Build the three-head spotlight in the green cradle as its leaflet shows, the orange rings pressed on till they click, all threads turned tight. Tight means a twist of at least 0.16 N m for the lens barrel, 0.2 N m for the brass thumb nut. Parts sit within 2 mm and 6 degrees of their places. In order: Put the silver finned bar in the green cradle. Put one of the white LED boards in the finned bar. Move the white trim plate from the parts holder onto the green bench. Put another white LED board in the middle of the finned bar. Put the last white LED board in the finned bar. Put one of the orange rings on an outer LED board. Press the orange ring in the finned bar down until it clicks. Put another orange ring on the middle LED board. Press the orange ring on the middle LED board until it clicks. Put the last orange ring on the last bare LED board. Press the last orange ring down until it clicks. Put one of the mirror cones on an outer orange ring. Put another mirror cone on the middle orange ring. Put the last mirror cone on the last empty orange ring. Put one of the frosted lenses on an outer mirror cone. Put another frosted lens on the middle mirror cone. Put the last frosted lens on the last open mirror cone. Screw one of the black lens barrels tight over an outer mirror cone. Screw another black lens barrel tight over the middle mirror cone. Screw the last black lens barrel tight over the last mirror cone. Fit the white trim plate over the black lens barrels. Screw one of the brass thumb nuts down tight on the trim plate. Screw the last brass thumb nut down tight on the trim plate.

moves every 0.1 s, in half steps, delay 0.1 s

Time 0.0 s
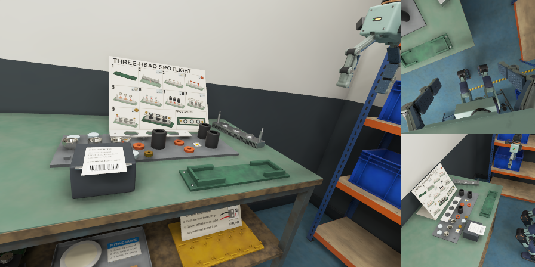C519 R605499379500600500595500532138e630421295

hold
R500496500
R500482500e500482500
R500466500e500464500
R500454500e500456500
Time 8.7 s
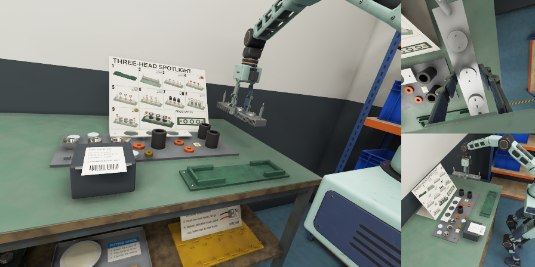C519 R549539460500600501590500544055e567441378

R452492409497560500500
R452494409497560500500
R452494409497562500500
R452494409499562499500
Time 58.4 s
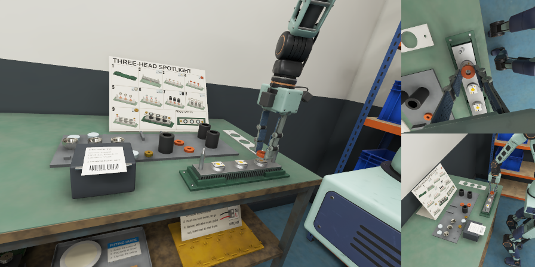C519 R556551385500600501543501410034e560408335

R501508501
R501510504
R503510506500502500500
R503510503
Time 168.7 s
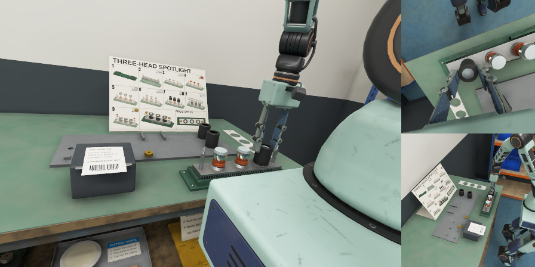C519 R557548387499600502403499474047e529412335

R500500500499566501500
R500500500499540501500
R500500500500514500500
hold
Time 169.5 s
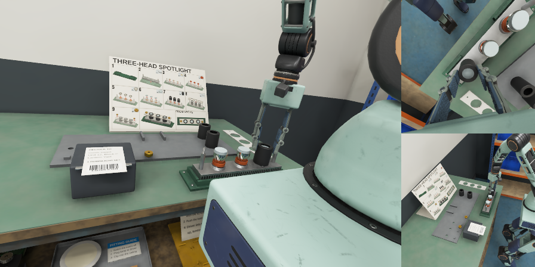C519 R557548387499600501401499513050e523414336

R499500499499446499500
R501500499500422500500
R500500500499404501500
R500498500499398501500
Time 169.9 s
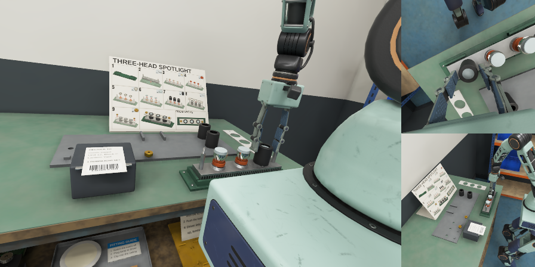C519 R557548386500600500406500466058e526413336

R500500500500398500500
R500500500500396500500
R500500500500396500500
R499500501500396503500
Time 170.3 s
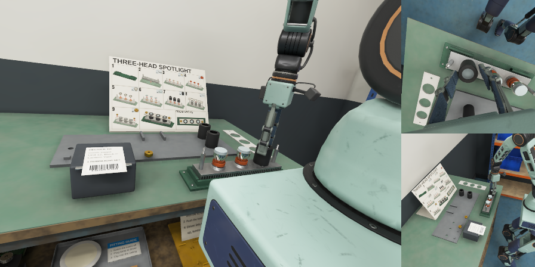C519 R557548387500600500458500409058e534411335

R499500499499398501500
R500498500500398500500
R500500500500396500500
R500500500500396500500
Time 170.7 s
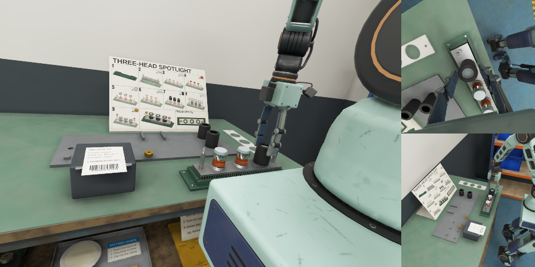C519 R557548386500600500535500406058e541409334

R500500500499396501500
R500500500499398501500
R500500500500398500500
R500500500500396500500
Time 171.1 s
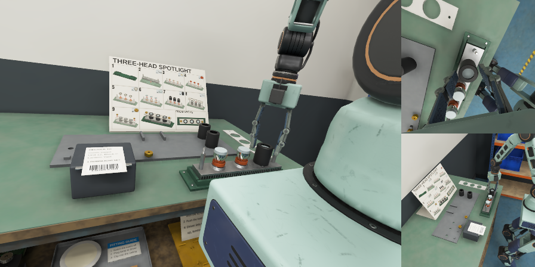C519 R557548387500600500587500450058e547408334

R500500500499398501500
R500500500499396501500
R500500500500396500500
R500500500501396501500
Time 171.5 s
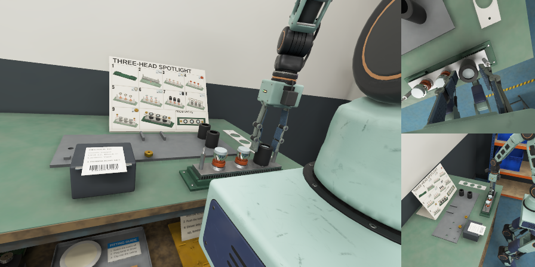C519 R557548387500600500596500527058e552408334

R500500500500396500500
R500500500500398500500
R500500500500396500500
R500500500499396501500
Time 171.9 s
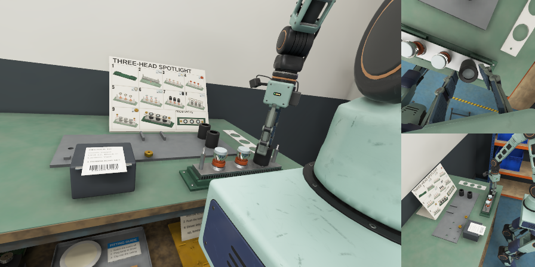C519 R557548387500600500540500592058e558408333

R500500500499396501500
R500500500500398500500
R499500499500396500500
R499500499500396500500
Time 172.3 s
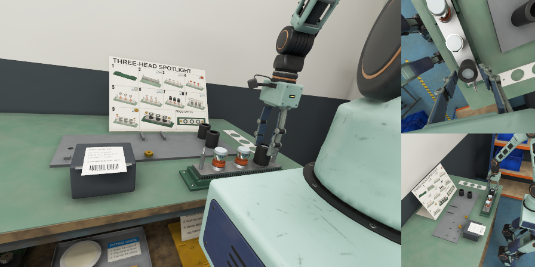C519 R557548387500600500462500592058e563408333

R500500500501398501500
R500500500501396501500
R500500500500400500500
R500502500500416500500
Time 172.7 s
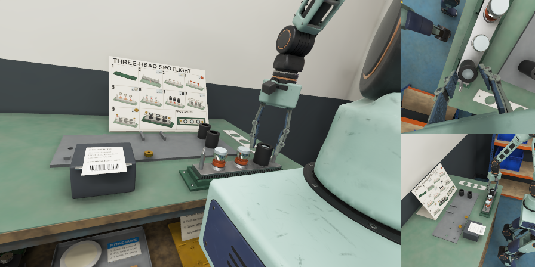C519 R557548386500600500407500538058e569409332

R499502501499434501482
R500500500499462501500
R501500501500486500500
R500500500500496500500
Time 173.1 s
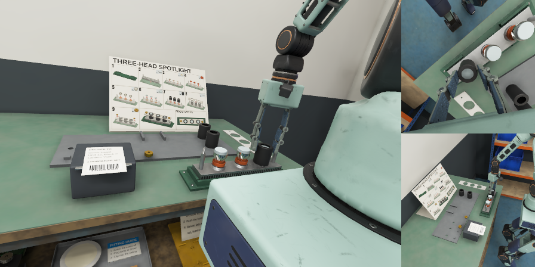C519 R557548387500600500400500497047e574410333

hold
hold
R497500500500500500492
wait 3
R499500499500516500500
R499500499500540500500
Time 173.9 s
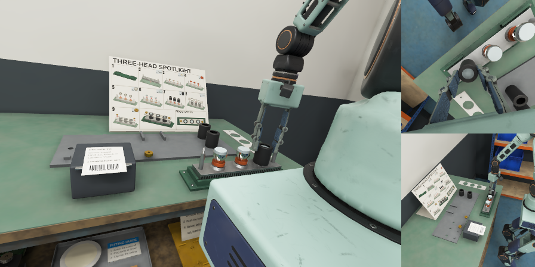C519 R557548387500600500400500496047e574411333

R499500499500564500500
R499500499500582500500
R499500499500588500500
R499500499500592500500
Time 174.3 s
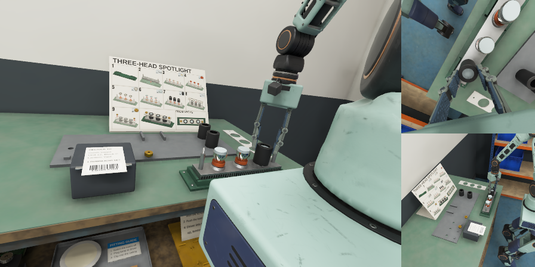C519 R557548387500600500408500539047e570410333

R499500499500592500500
R500500500500592500500
R500500500500592500500
R500500500500592500500
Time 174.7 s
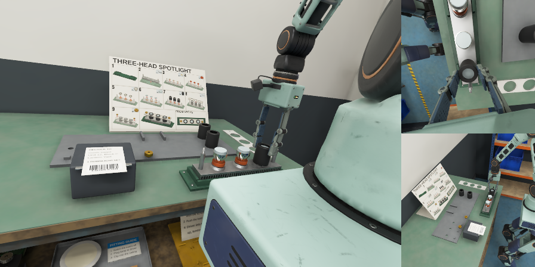C519 R557548387499600500454500589047e565409333

R500500500499590499500
R500500500499590499500
R500500500500590500500
R500500500500592500500
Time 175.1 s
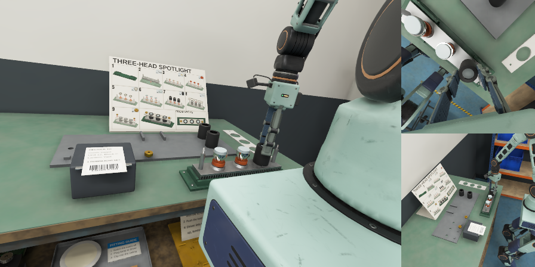C519 R557548387500600500522500598047e560408333

R500500500500590500500
R500500500500588500500
R500500500500590500500
R500500500500590500500
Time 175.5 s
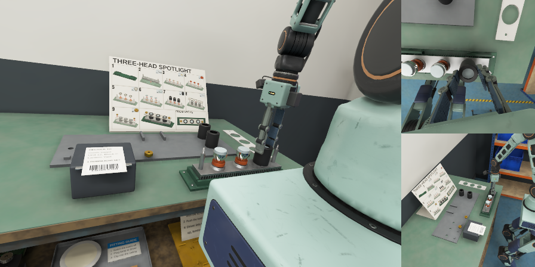C519 R557548387500600501579500561047e555408333

R500500500500592500500
R500500500500590500500
R500500500500590500500
R500500500500590500500
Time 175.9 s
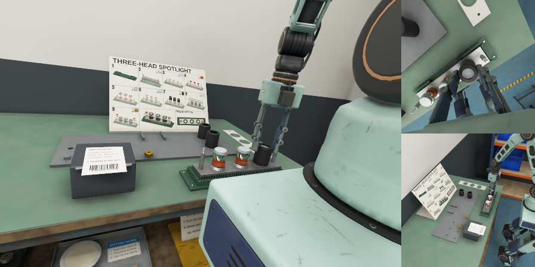C519 R557548387500600501600500496047e550408334

R500500500500592500500
R500500500499592499500
R500500500499590499500
R500500500500590500500
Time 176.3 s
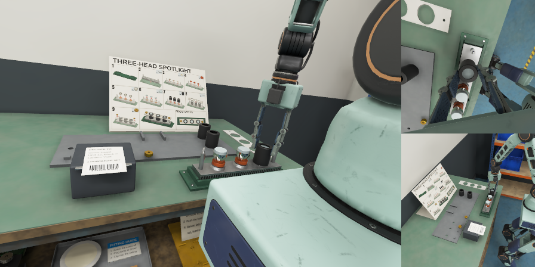C519 R557548387500600500580500440047e545408334

R501500499500590500500
R500500500500590500500
R500500500500590500500
R500500500500590500500
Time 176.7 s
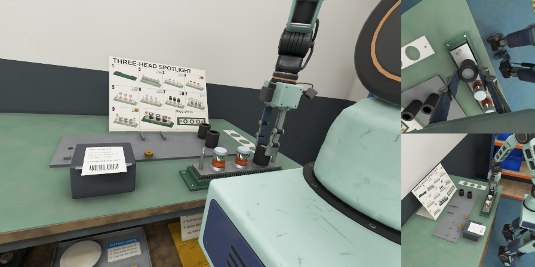C519 R557548387500600500523500403047e540409335

R501500499500592500500
R501500499500590500500
R501500499500590500500
R500500500499590499500
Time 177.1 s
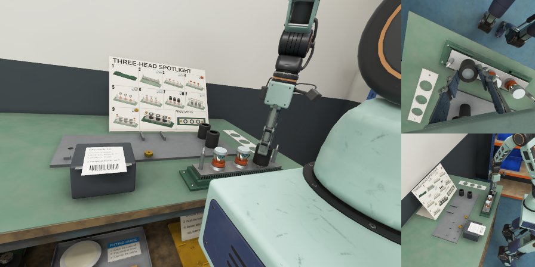C519 R557548387499600501448500415047e534411335

R500500500499590499500
R501500501500590500500
R501500501501590499500
R501500501501578499500
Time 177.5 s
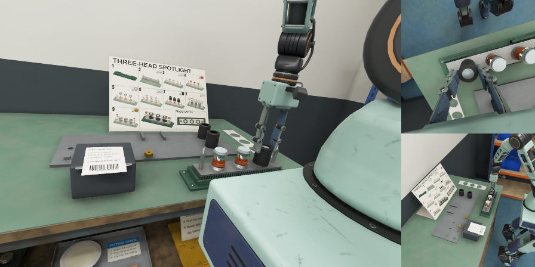C519 R557548386499600500405499468047e527413336

R501500501500564500500
R501500501500538500500
hold
hold
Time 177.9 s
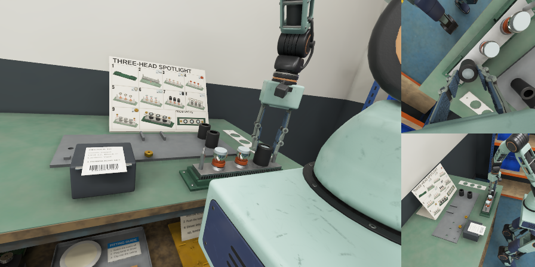C519 R557548386499600500401499514047e522415336

R500500500500496497511
R501500501500490497500
R500500500499470499500
R500500500499446501500
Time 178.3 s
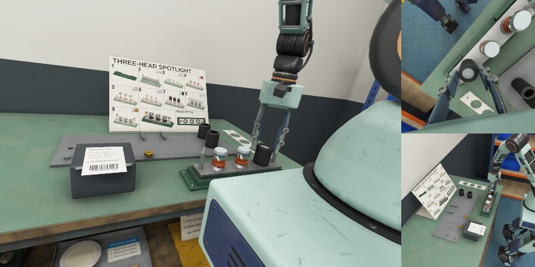C519 R557548387501600500401501512056e521415336

R499500499499422501500
R501500499500404500500
R500500500500396500500
R500500500500396500500
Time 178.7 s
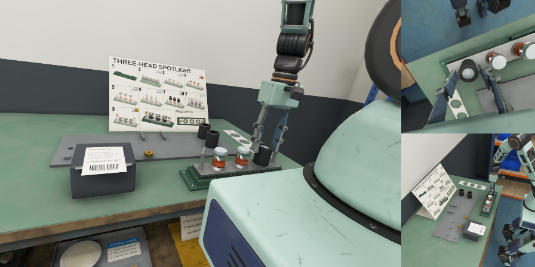C519 R557548387500600500409500458058e528413336

R500500500499396501500
R500500500497396500500
R499498501500396500500
R499500499500396500500
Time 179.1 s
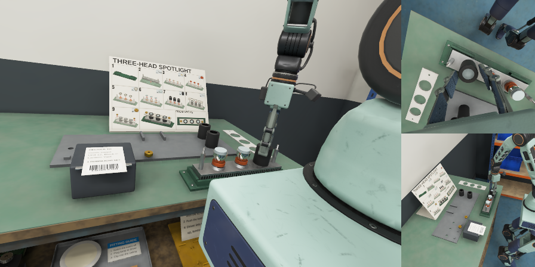C519 R557548386500600500458500409058e535410335

R501500499499398501500
R500500500499396501500
R500500500499396501500
R500500500500396500500
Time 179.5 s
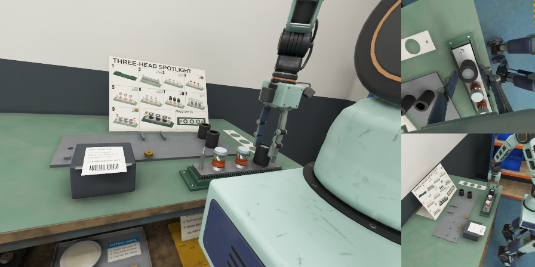C519 R557548387501600500535500406058e542409335

R499500501500396500500
R500500500499396501500
R500500500499396501500
R500500500500396500500
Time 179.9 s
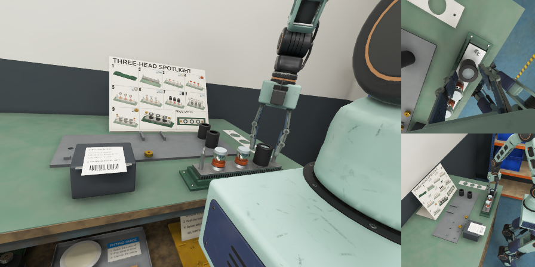C519 R557548387500600500595500469058e548408334

R500500500500398500500
R500500500499398499500
R500500500497396500500
R500500500499398501500
